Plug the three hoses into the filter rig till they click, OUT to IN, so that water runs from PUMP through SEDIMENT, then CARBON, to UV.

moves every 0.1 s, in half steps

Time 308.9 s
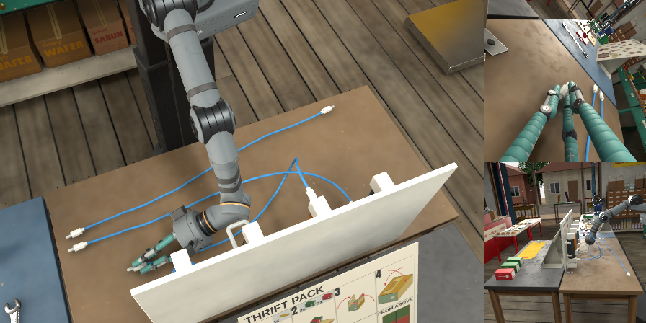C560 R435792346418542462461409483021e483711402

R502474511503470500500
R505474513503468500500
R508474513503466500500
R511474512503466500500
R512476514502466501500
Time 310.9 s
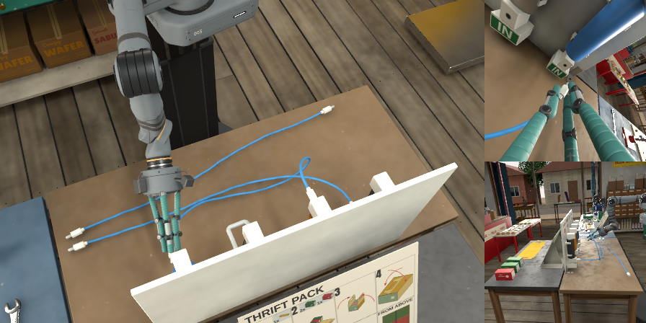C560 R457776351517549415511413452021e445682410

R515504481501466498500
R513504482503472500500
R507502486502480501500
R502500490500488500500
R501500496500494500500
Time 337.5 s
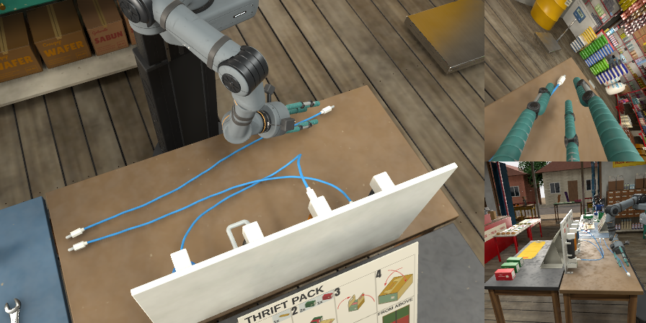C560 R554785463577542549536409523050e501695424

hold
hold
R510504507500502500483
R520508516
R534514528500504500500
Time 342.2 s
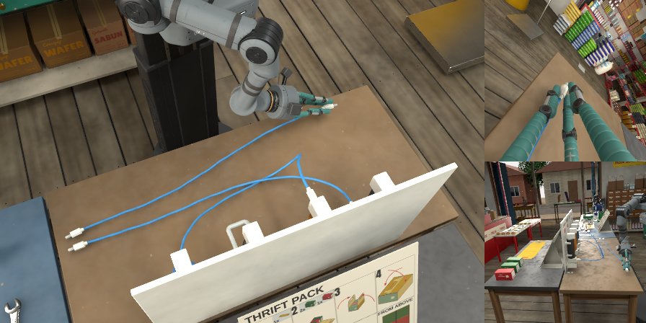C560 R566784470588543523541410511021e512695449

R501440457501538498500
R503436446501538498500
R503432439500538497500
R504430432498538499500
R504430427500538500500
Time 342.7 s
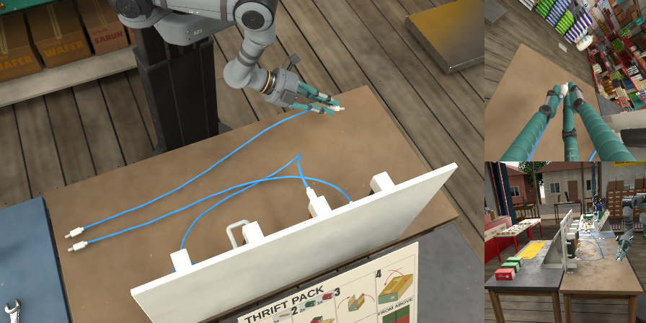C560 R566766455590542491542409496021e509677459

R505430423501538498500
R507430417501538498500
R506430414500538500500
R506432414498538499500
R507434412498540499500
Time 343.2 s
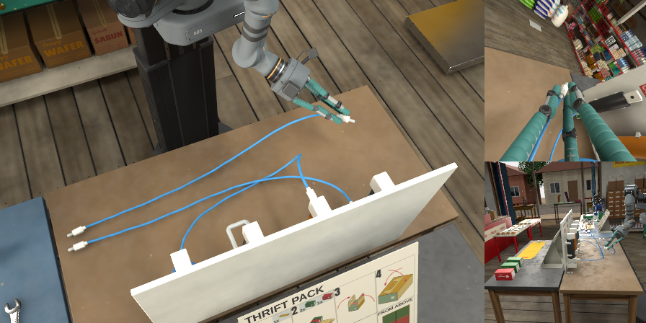C560 R567748433582542461538409482021e505658461

R508440415500540500500
R508442415500540500500
R508448418498538499500
R509454421498538499500
R509460424500538500500
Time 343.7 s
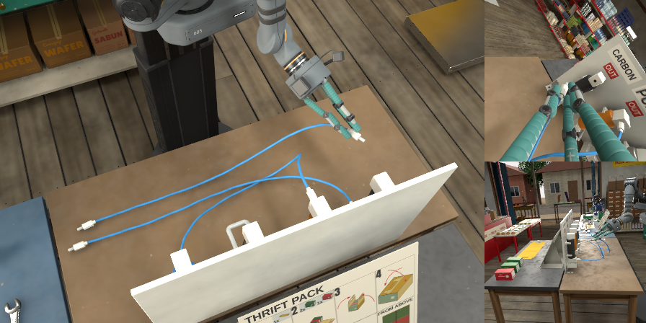C560 R569733410563542435529409470021e505646461

R511468432500538500500
R511476439500538500500
R510484451500536500500
R509492460498530499500
R507496473498520499500
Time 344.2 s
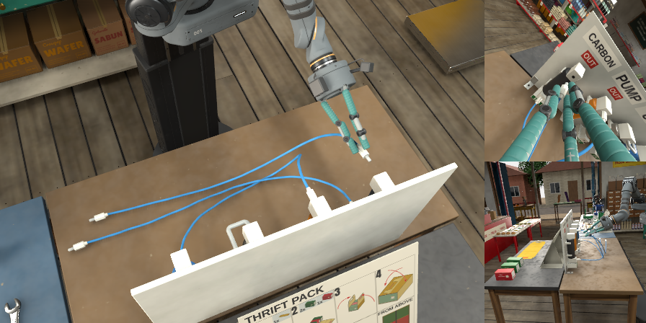C560 R571728395539542418518409462021e512646459

R506498485498512499500
R502498494499506502500
hold
R500500500500500500500
hold
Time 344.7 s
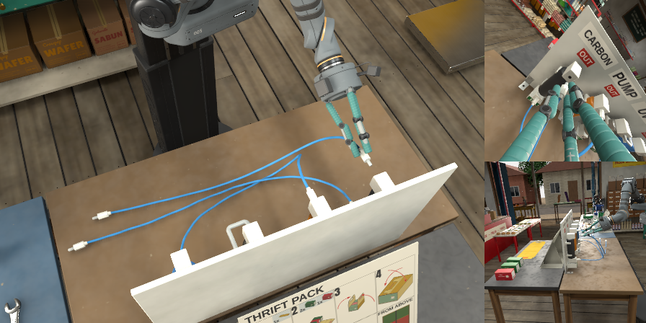C560 R571727393534542416516409461021e515647458

hold
hold
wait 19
R503500492
R505500486
R509500477503500500500
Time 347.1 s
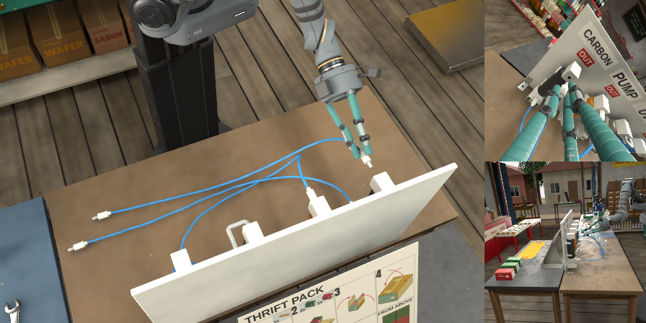C560 R571727392534542416516409461021e515647457

R512500472
R509502472
R508500479500500500500
R506500485
R504500488
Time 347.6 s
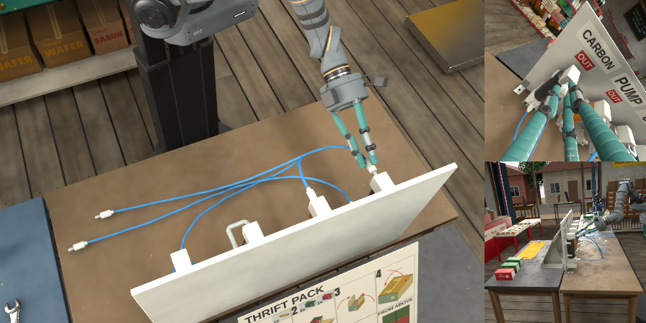C560 R574728385534543416515410460021e516648453

R504500491
R503498492
hold
hold
hold
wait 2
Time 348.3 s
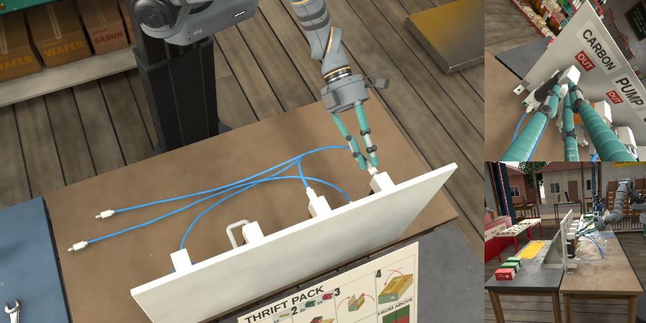C560 R574728385534543416516410460021e516648452

R504500488494500498500
R506500485486500495500
R505500486480500491500
R500500493475500490500
R500500493475500490500
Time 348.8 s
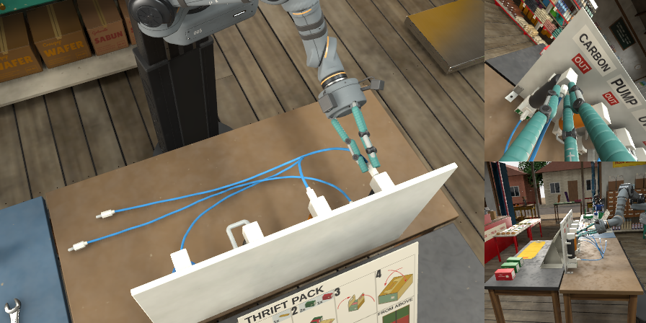C560 R575728384536529411511404474021e518656453

R500500493477500491500
R502498490491500496500
R504496483504500501500
R506496477506500502500
R508496474
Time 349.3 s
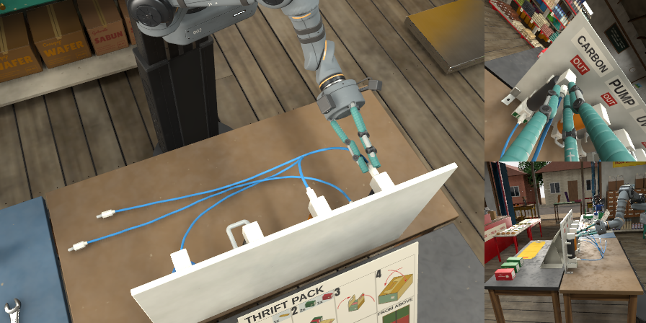C560 R575728383537526411510403476021e518659454

R511496471
R510496468495500497500
R508496474
R509496472
hold
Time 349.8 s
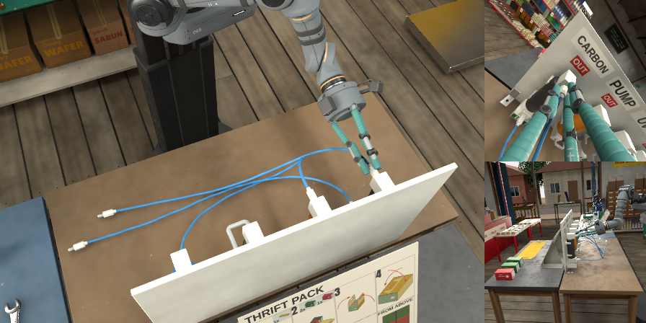C560 R575728382537525411510403476021e519660453

R508498474
R504498483497500498500
R500498493500500500500
R498498499
R495500504500502500500
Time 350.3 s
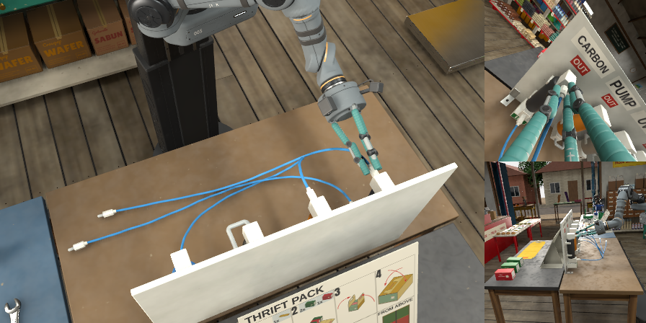C560 R575728382537526411510403476021e518659453

R497500505
hold
R497500505502500501500
hold
hold
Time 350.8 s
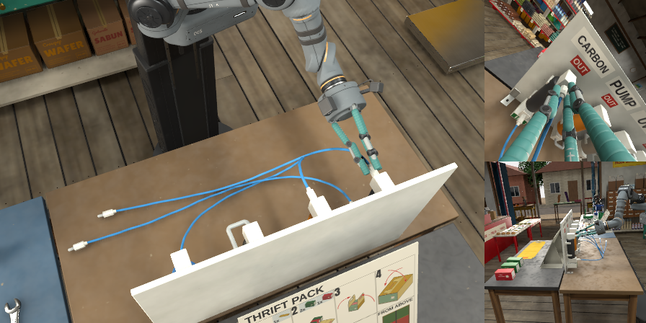C560 R575728382537526411510403476021e518659453

hold
hold
R495500507
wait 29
R496500502
R498500499500500500515
hold
hold
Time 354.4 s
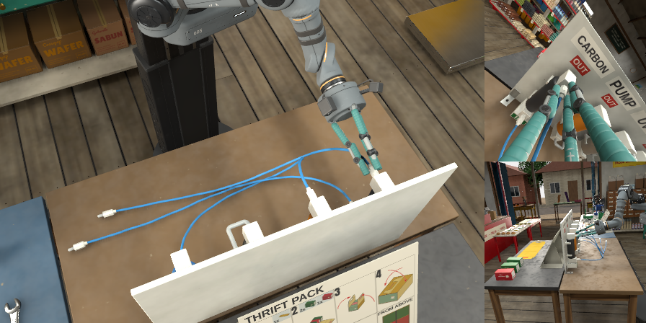C560 R575728382537526411510403476025e518659453

R500500500
hold
hold
hold
R498494503
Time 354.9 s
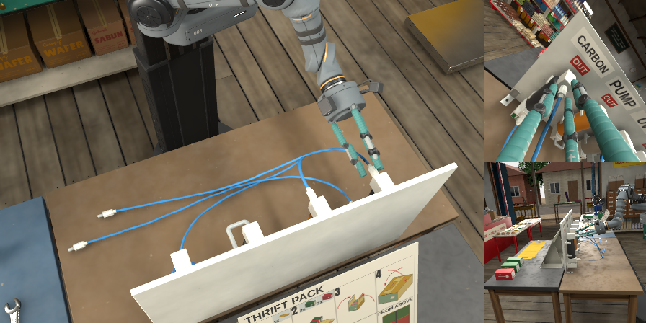C560 R575728382537526411510403476036e518659453

R496486509
R491476520500502500500
R486468531501504498514
R477470537501510498500
R465476539501518498500
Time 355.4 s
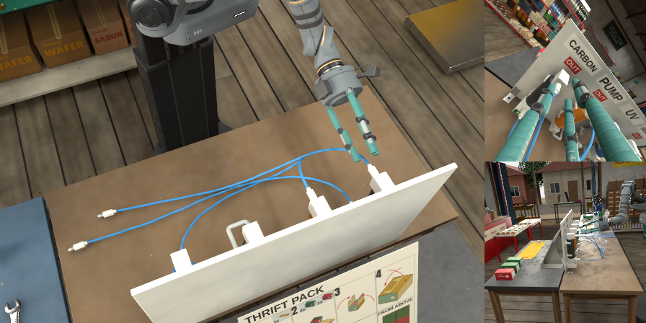C560 R571721389533526409508404475045e516652458

R452492537503528500500
R439506535503534500500
R423520530503536500500
R411530523504536498500
R400536518504536498500
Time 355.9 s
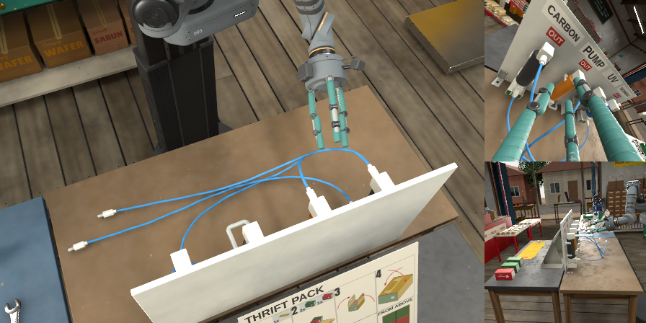C560 R551725397506529405498404470050e517652466

R395540515504536501500
R394544509504534501500
R394546505503530500500
R391546502503530500500
R394546502503528500500
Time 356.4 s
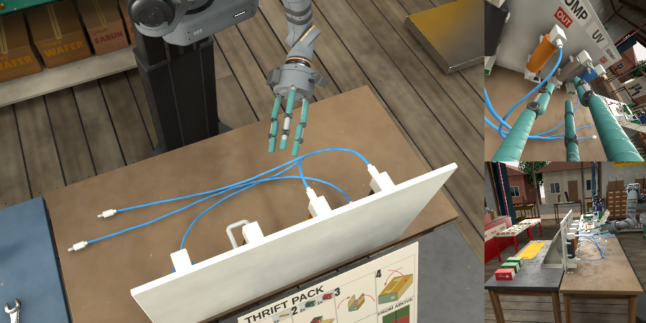C560 R523736399479532408489405470050e517657467

R397548501503526500500
R399546498503526500500e487526484
R397546497504526501500
R399548495506526499500
R398548492504526498500
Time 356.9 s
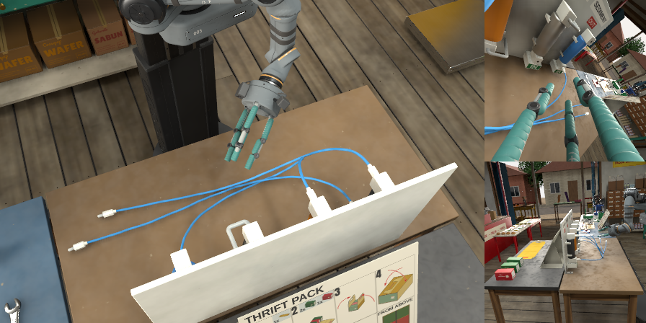C560 R495749399459535416481406471050e515665462

R401550492504524498500
R400550494503524500500
R401548492503524500500
R400548489504526498500
R401550487504526498500
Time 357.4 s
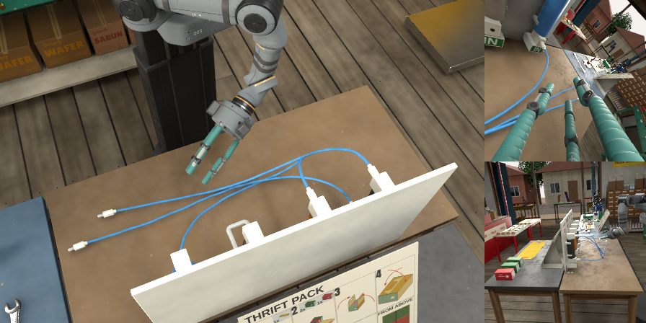C560 R468762396441537428473407474050e511675451

R403550486504526498500
R405550485504528498500
R407550484504530498500
R409552483504530498500
R415550482505532496500
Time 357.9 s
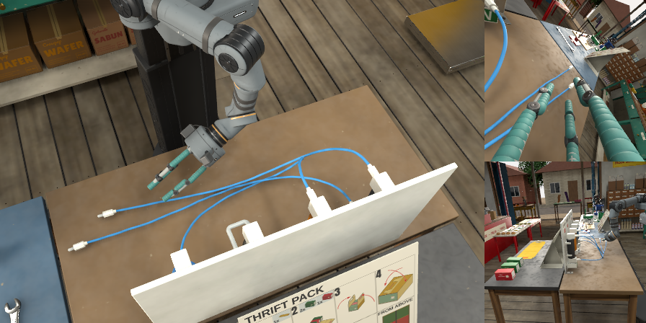C560 R442776392424539449466408480050e499687432

R426544480505534496500
R443538480504532498500
R458530483504526498500
R476520488504518498500
R487510494501512498500e475514494
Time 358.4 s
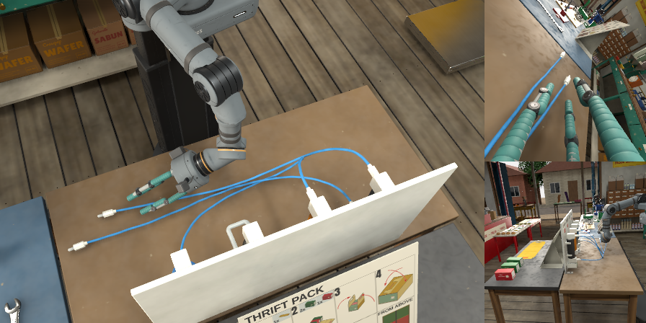C560 R430784388414542471460409486050e487695417

R495504497
hold
hold
hold
hold
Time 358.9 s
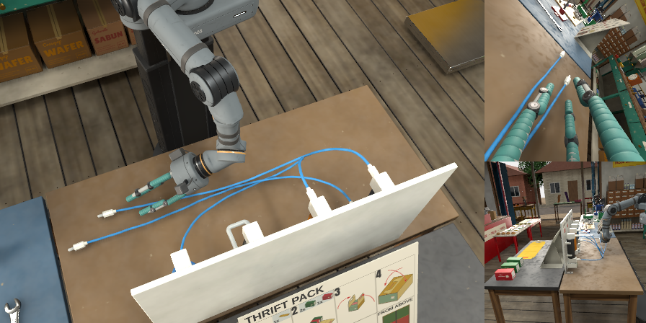C560 R430785387414542472460409487050e485696418

R490502498500500500483
R478504497
R460508494500498500500
R446512494
R439514494500498500500
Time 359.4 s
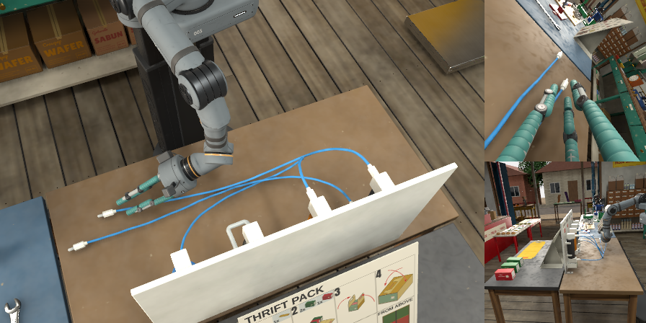C560 R420787386414542471460409486033e479697416

R443514494
R454516492
R470516494500498500500
R481516496
R486516495
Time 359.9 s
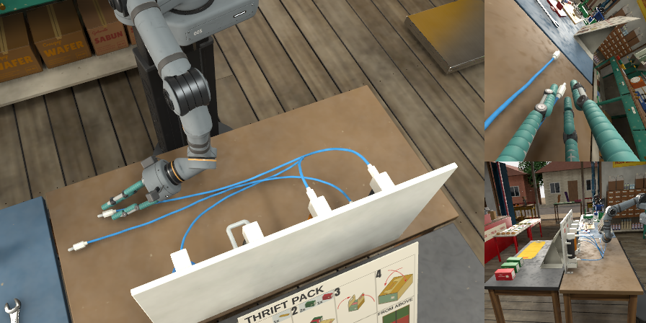C560 R411791385414542471460409486033e470702414

R491514496
R497510498
R498506499
R500504500498500499467
R499504502
